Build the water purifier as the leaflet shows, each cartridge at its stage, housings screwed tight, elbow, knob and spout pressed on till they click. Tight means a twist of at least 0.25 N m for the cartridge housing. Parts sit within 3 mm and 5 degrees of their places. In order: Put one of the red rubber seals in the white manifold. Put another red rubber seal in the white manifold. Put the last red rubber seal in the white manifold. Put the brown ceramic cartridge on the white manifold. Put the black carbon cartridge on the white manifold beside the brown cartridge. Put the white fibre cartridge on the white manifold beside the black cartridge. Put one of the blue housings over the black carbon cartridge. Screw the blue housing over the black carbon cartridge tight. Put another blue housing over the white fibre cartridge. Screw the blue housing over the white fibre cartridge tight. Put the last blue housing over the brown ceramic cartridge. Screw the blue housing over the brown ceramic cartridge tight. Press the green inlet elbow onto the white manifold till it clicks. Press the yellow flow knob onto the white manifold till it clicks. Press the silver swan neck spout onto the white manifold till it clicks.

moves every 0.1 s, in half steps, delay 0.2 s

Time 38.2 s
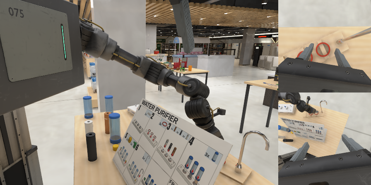C515 R531501309532586539577500437110e474464239 L583605405551586504507500400070e519531459

L501546503501498498500
L502538501
L500524500
L500508500498500499500
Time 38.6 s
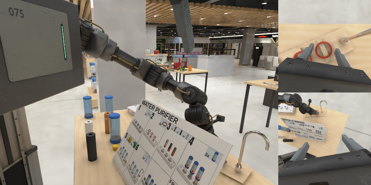C515 R531501309532586539577500437110e474464239 L583613406551586505508500400070e518534457

hold
hold
hold
L500500500500500500473
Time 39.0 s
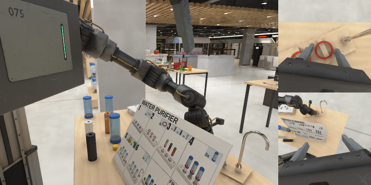C515 R531501309532586539577500437110e474464239 L583615406551586504508500400070e517535457

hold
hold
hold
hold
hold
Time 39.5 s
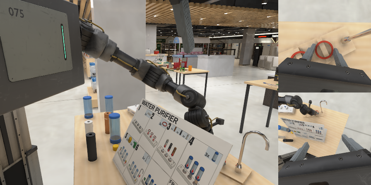C515 R531501309532586539577500437110e474464239 L583615406551586504508500400059e517535457

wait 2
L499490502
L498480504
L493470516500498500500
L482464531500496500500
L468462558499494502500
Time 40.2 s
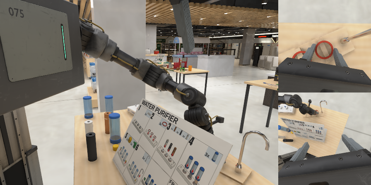C515 R531501309532586539578500437110e474464239 L583613406551586504508500400058e517535458

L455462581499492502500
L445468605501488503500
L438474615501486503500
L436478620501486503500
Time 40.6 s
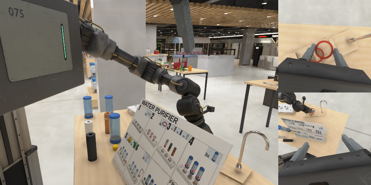C515 R531501309532586539578500437110e474464239 L576605419551586506513499401059e514532469

L434478619499486502500
L434476619499486502500
L433476621501486503500
L434478619502486501500
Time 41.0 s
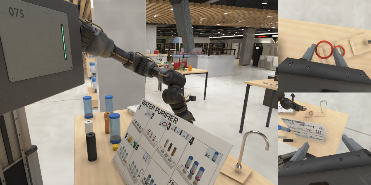C515 R531501309532586539578500437110e474464239 L563600442549586511522499403058e504526488

L434476619500486500500
L435476618500486500500
L435476618500486500500
L435476618500488500500
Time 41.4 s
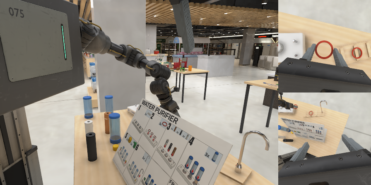C515 R531501309532586539578500437110e474464239 L550595467548586516532500405058e489514506

L435478618500488500500
L435486618500486500500
L436496616500486500500
L438512615500486500500
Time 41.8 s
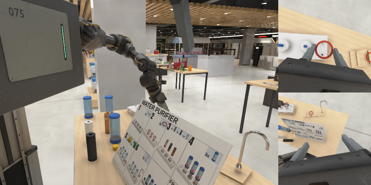C515 R531501309532586539578500437110e474464239 L536590491546586521541500409058e473497518

L439526613501488498500
L445534600501488498500e473476506
L454532585501490498500e483490503
L466526562501492498500
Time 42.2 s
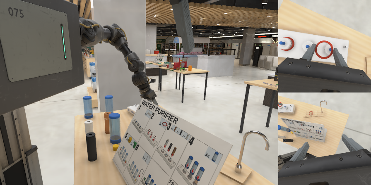C515 R531501309532586539577500437110e474464239 L524594514544586525549500413058e463482521

L476518540
L490508517
hold
hold
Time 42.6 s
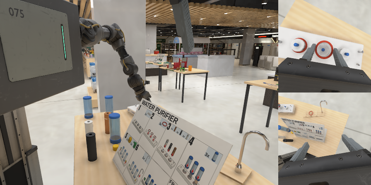C515 R531501309532586539577500437110e474464239 L517599525543586527553500415058e461481522

hold
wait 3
L499506497
L499514497
L499526497
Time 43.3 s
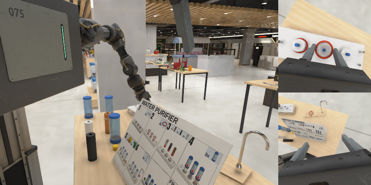C515 R531501309532586539578500437110e474464239 L517599526543586527553500415058e461481522

L498534499
L498536499
L500530500
L500522500
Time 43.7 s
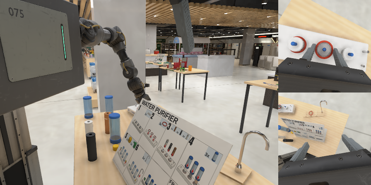C515 R531501309532586539578500437110e474464239 L517604525543586527553500415058e463485521

L500512500
L498506499
hold
hold
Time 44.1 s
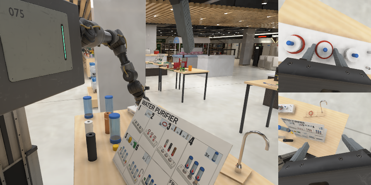C515 R531501309532586539577500437110e474464239 L517608525544586527553500415058e465489521

hold
L500500500500500500514
L500500500500500500512
hold
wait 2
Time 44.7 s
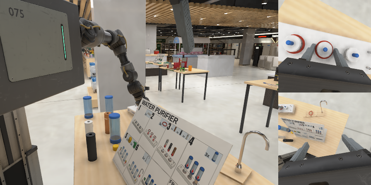C515 R531501309532586539577500437110e474464239 L517609525544586527553500415068e465490521

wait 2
L500490500
L501480498
L500466489
L498456475500502500500
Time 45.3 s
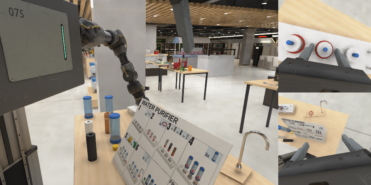C515 R531501309532586539578500437110e474464239 L517608525543586527553500415070e464489521

L495450452500506500500
L497450427499510502500
L501462400499512502500
L508472383499514502500
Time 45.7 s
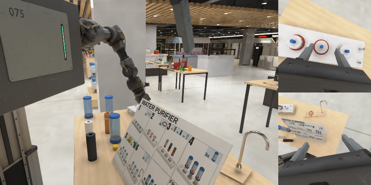C515 R531501309532586539578500437110e474464239 L517600520544586527552500414070e462483522

L523488374499514502500
L541496378499516502500
L558508384499516502500
L571514385499516502500
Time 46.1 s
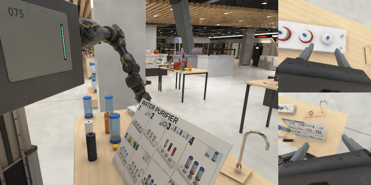C515 R531501309532586539577500437110e474464239 L518594498545586522544500410070e464484521

L579518386499514502500
L581518387499514502500e589594441
L578518388502516501500
L579516386502516501500
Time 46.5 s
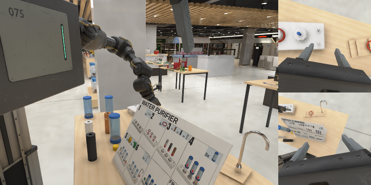C515 R531501309532586539577500437110e474464239 L532596475546587516533500406070e476503516

L579518386500516500500
L578516388500516500500
L575518389500514500500
L575516389500514500500
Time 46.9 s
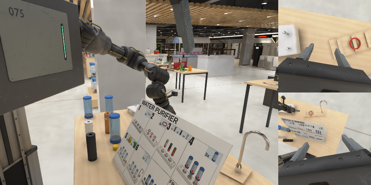C515 R531501309532586539577500437110e474464239 L548600452547587511523500403070e494519501

L569514399500514500500
L560512415501512498500
L543510438499508497500
L529506460499506497500
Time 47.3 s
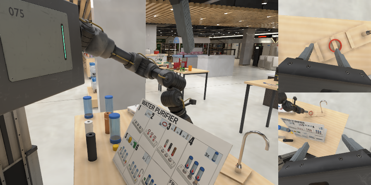C515 R531501309532586539577500437110e474464239 L563603430548587507513501401070e507528483

L512502483
hold
hold
hold
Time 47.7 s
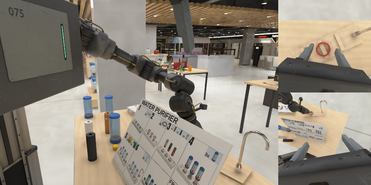C515 R531501309532586539577500437110e474464239 L570605420549587504508501400070e512530475

L500500500
hold
hold
L500508500
L500516500
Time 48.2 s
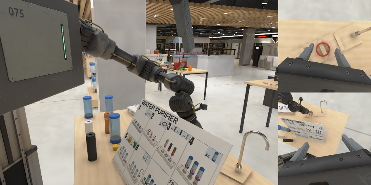C515 R531501309532586539577500437110e474464239 L570605420549587504508500400070e512530475

L500530500
L502536501
L501538503
L499532502
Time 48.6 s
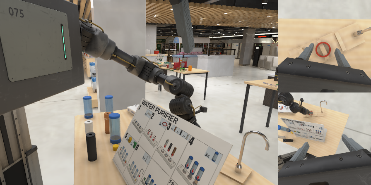C515 R531501309532586539577500437110e474464239 L570609420549587504508500400070e511532475

L497522501
L500512500
L500504500
hold
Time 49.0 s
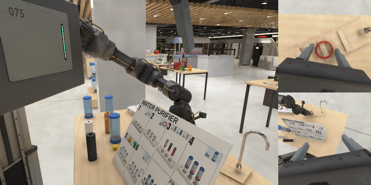C515 R531501309532586539577500437110e474464239 L570615421549587504508500400070e510534474

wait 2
L500500500499500502473
hold
L501498498500500500500
hold
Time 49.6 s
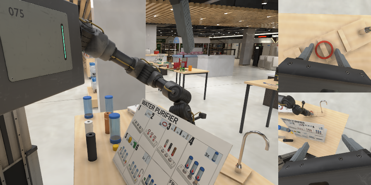C515 R531501309532586539578500437110e474464239 L570615421549587504508500400070e510534474

L500500500
hold
hold
hold
L500490500
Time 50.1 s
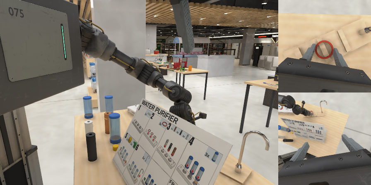C515 R531501309532586539578500437110e474464239 L570615421549587504508500400058e510534474

L498480504
L493468516500498500500
L483460534
L472456558500494500500
L462456581500492500500
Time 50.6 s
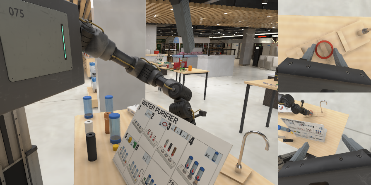C515 R531501309532586539578500437110e474464239 L570612422549587504508500400058e510533476

L452460603499490502500
L446462616499490502500
L444464622499490502500
L441466623500488500500
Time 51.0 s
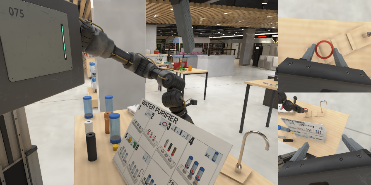C515 R531501309532586539578500437110e474464239 L562603437549587506513500401058e503526489

L442464621500488500500
L443464619500490500500
L444470617500490500500
L444478617500490500500
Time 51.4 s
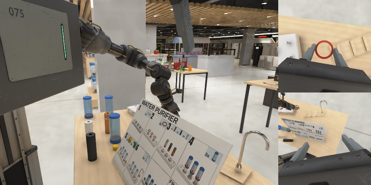C515 R531501309532586539578500437110e474464239 L551596462548587510521500402058e488513507

L444492617500490500500
L448510613500490500500
L454526600500490500500
L461534583500492500500
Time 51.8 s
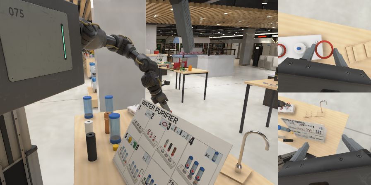C515 R531501309532586539578500437110e474464239 L539591485547587514528500404058e472496518

L473532560500494500500
L482524540500496500500
L489512519
hold
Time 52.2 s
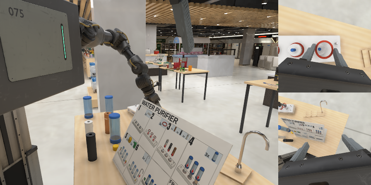C515 R531501309532586539577500437110e474464239 L531597503546587516533500406058e466489521

hold
hold
hold
hold
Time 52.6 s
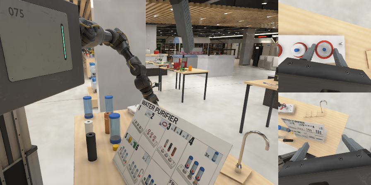C515 R531501309532586539578500437110e474464239 L530599505546587517534500406058e466488521

hold
L501506498
L501516498503500499500
L501528498
L500536500
L501536498
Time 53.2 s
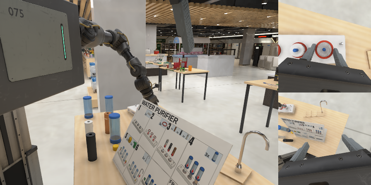C515 R531501309532586539578500437110e474464239 L530601505546587517534501406058e467490521

L500530500
L498522499
L500520500
hold
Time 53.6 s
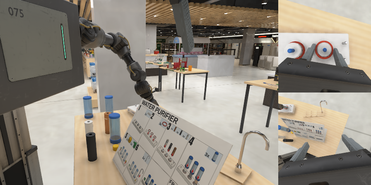C515 R531501309532586539578500437110e474464239 L530607505546587517534501406058e468495520

hold
hold
L501502498500500500515
L501502498500500500512
hold
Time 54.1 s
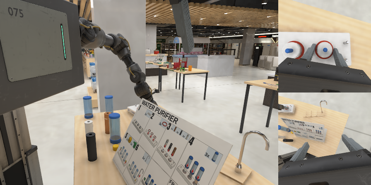C515 R531501309532586539577500437110e474464239 L530608505547587518534501406058e469496519

hold
hold
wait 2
L501494498
L501484498
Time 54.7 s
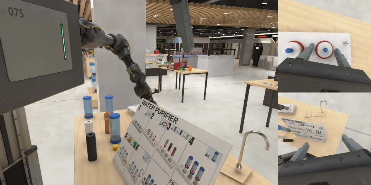C515 R531501309532586539578500437110e474464239 L530609505547587518535501406070e469496519

L502466496501504503500
L502452490501508503503
L504434476500518504500
L504422460498528505495
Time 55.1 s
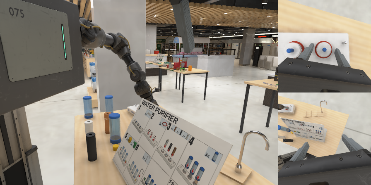C515 R531501309532586539577500437110e474464239 L530606505546587517533501406070e468494520

L508410442498540505500e474452508
L509406430498550505494
L511404422498558504500
L509406421499560502500
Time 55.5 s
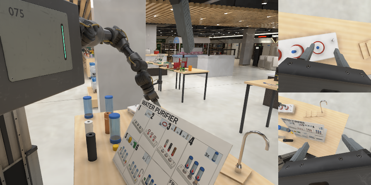C515 R531501309532586539577500437110e474464239 L531590497546588508516501401065e464484521

L508416427498552499500
L508430438496544498497
L506450457496532498500
L504468471498522499500
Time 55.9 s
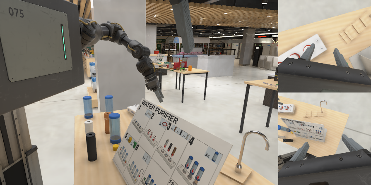C515 R531501309532586539577500437110e474464239 L533572482545589490477501403063e460477522

L502484486
hold
L501500498498500499500
hold
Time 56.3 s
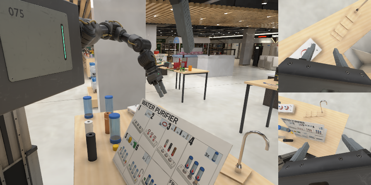C515 R531501309532586539578500437110e474464239 L534564475543588482461500408060e459476522

hold
hold
B498500500
B490500500
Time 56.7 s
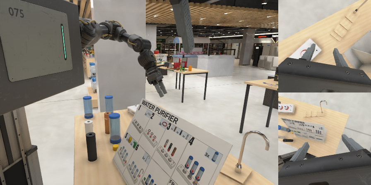C515 R531501309532586539578500437110e474464239 L534564475543588481461499408060e459476522

B478500499
B467500493
B457501488
B448502488
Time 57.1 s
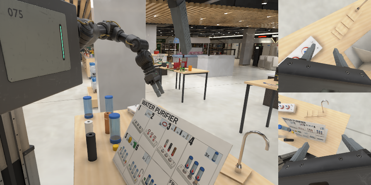C515 R530502312531586540579501438110e472464241 L529565478543588482463499407060e452476524

B441502490
B436502492
B432502494
B433503495
